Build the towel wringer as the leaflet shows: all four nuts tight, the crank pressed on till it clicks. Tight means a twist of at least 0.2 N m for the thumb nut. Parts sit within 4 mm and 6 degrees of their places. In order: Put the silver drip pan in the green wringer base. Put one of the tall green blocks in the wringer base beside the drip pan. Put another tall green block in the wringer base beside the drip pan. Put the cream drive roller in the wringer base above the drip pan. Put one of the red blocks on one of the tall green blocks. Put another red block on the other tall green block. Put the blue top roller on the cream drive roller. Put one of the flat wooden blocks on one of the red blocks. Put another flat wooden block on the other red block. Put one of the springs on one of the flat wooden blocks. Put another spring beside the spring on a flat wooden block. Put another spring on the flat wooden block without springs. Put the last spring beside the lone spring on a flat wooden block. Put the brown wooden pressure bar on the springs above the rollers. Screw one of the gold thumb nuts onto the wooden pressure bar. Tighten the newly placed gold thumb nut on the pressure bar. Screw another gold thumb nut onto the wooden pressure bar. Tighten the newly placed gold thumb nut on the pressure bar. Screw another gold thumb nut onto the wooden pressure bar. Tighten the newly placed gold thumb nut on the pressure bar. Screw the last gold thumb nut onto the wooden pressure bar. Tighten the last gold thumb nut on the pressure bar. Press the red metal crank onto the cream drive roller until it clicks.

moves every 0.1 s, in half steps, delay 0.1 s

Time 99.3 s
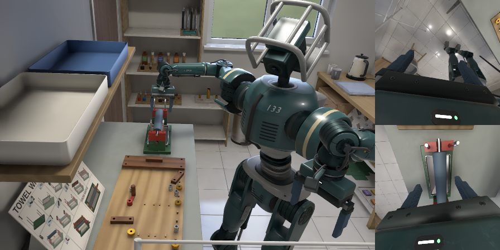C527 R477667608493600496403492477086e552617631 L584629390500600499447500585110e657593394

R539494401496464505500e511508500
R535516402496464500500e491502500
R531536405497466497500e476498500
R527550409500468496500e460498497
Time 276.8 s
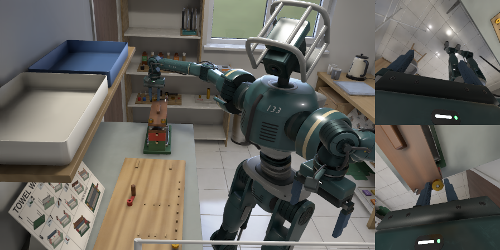C527 R463673655500600501400500501032e533620628 L584628390500600499447500585110e657593394

R500502500500426500500
hold
R500502500500532500500
R500502500500582500500e498508499
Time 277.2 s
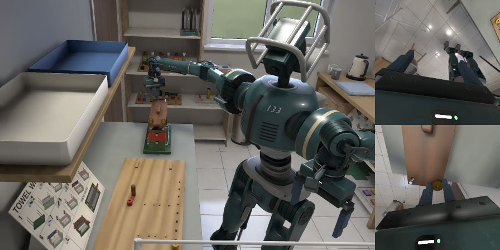C527 R463673655501600501408501461024e533620628 L584629390500600499447500585110e657593394

R500502500500606500500
R500502500500610500500
R500502500500610500500e498504499
R500502500499610502500
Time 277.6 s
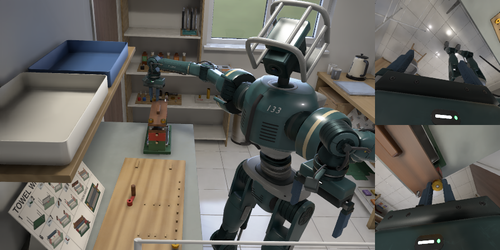C527 R463673655501600501406501535024e533620628 L584629390500600499447500585110e657594394

R500500500499612502500
R500500500500612500500e501508498
R500500500500610500500
R500500500500610500500
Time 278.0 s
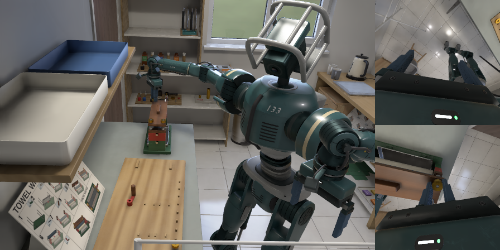C527 R463673655501600500461500592024e533621628 L584628390500600499447500585110e657594394

R500500500500610500500
R500500500500610500500e501508498
R500500500500610500500
R500500500500610500500
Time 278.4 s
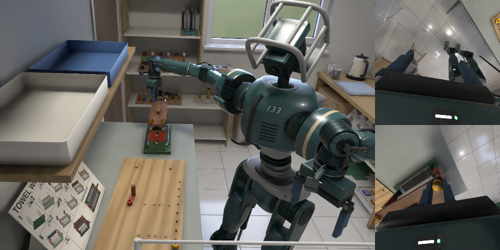C527 R463673655501600500539499592024e532622627 L584628390500600499447500585110e657593394

R500500500500610500500e503504499
R500500500502612501500
R500500500502612501500e500506500
R500500500500610500500
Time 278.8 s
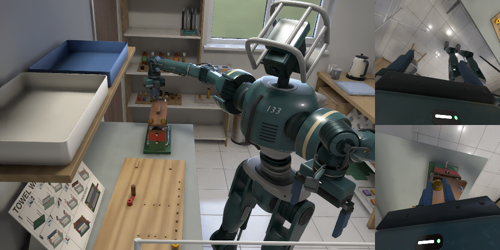C527 R463673655501600500594499535024e532623627 L584628390500600499447500585110e657594394

R500500500500610500500e501506498
R500500500500610500500
R500500500500610500500e501508498
R500500500500610500500
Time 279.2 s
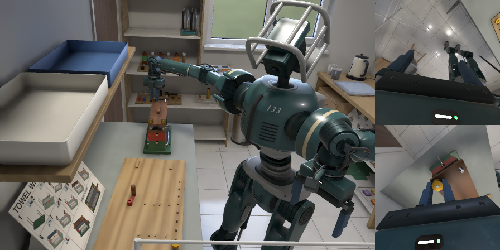C527 R463673655501600500590499457024e532624627 L584629390500600499447500585110e657594394

R500500500500610500500e501508498
R500500500500610500500
R500500500500610500500e501506498
R500500500500604500500
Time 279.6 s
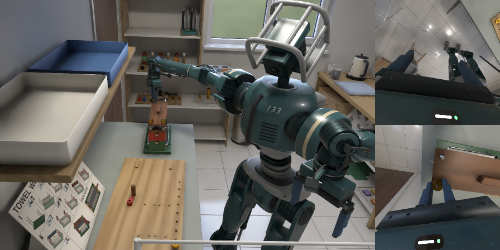C527 R463673655501600500532500405024e532625627 L584628390500600499447500585110e657594394

R500500500500566500500
hold
R500500500500504500500
hold
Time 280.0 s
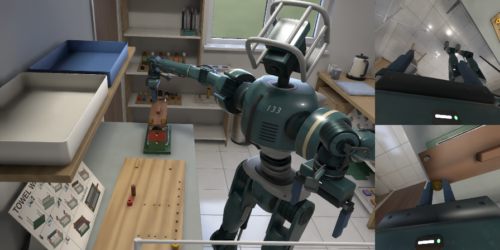C527 R463673655501600500493500400024e532625627 L584629390500600499447500585110e657594394

hold
R500500500500494500510
R500500500500480500508e498506499
R500500500500444500500
R500500500500408500500
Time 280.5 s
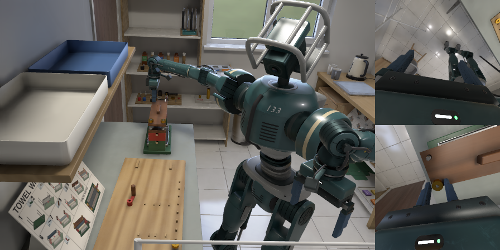C527 R463673655501600500504500400032e532626627 L584629390500600499447500585110e657594394

R500500500500390500500e502494501
R498500499500388500500
R500500500500388500500e500498500
R500500500500386500500
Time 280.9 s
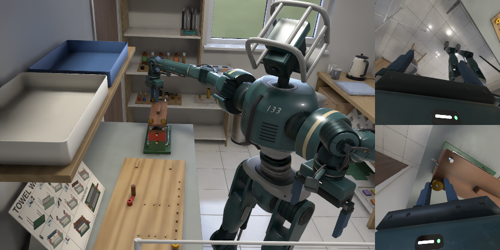C527 R463673655501600500573500432032e532624627 L584628390500600499447500585110e657594394

R500500500500386500500
R500500500500388500500e502496501
R500500500500388500500
R500500500500388500500e500502500
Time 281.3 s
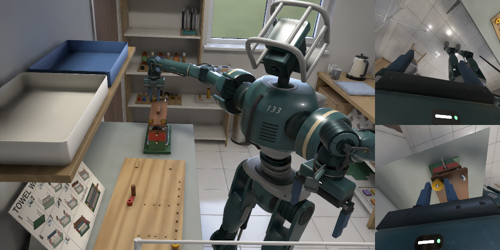C527 R463673655501600500600499508032e532623627 L584629390500600499447500585110e657594394

R500500500500386500500
R500500500500386500500
R500500500500386500500e502494501
R500500500500388500500
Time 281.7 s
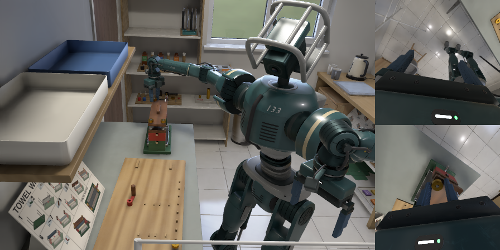C527 R463673655501600501562499579032e532622627 L584628390500600499447500585110e657594394

R500500500500388500500e500502500
R500500500500386500500
R500500500500386500500
R500500500500386500500e502496501
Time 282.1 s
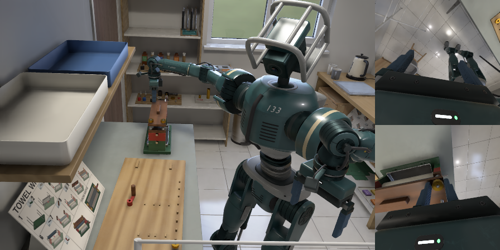C527 R463673655501600501484499599032e533622628 L584628390500600499447500585110e657594394

R500500500498388499500
R500500500498388499500
R500500500500386500500e502496501
R500500500500388500500
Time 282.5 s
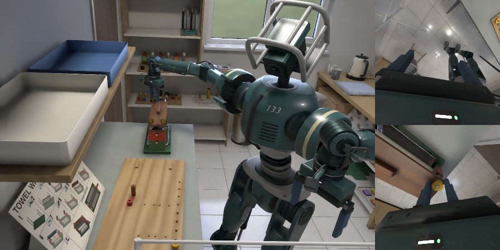C527 R463673655501600500416501555032e533620628 L584628390500600499447500585110e657594394

R500500500500388500500e500502500
R500500500500386500500
R500500500500386500500
R500500500500394500468e500500500
